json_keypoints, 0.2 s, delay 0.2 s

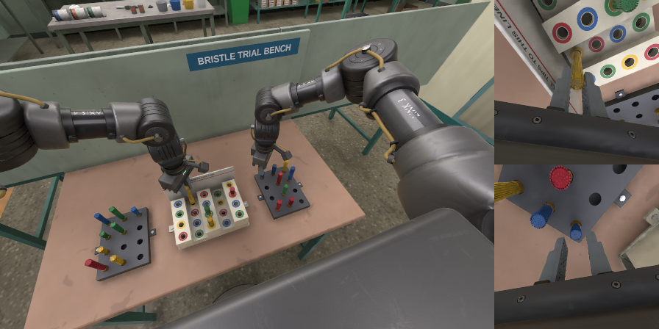R 532 -236 83, 0 0 -100, -74 67 0, 27. L 508 52 127, 0 0 -100, -77 64 0, 16. Base. Camera 122 -25 689, 58 -21 -79, -34 -94 0
{"right": {"points": [532.3, -235.4, 202.5, 549.1, -251.2, 82.5, 514.5, -220.1, 82.6]}, "left": {"points": [508.1, 52.1, 247.5, 493.8, 63.2, 127.5, 521.2, 40.5, 127.4]}, "base": [0.0, 0.0, 0.000]}

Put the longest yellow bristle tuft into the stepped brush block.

{"right": {"points": [531.1, -235.7, 201.1, 548.3, -251.5, 81.1, 513.7, -220.4, 81.0]}, "left": {"points": [506.9, 51.9, 246.2, 498.8, 58.1, 126.2, 514.5, 45.0, 126.2]}, "base": [0.1, 0.0, 0.000]}
